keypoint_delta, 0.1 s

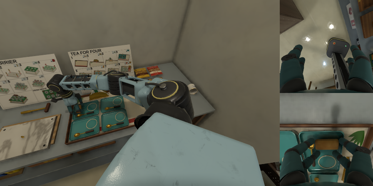R -395 564 364, 0 100 0, -29 0 96, 58, tips 19 -36 131, 19 38 131, -19 23 130, -19 -24 130. L -400 367 -265, 0 100 0, 18 0 98, 112, tips 19 66 131, 19 -66 131, -19 -66 131, -19 66 131. Base. Head -67 49. Camera 1398, 0 75 66, 100 0 0

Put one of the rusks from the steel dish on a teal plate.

R500501500496500514504500486t500501500i500497500m500500500r500500500 L500500500 B500500500
